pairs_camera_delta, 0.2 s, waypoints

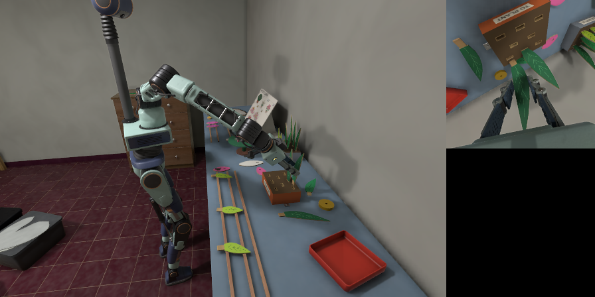R 278 75 905, 68 47 56, -11 -69 72, 37. Base. Camera 1460, -4 -90 -43

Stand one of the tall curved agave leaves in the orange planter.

position x=+0 y=+2 z=+2 rotation rx=+0.0 ry=-0.1 rz=+0.1 grip=-7
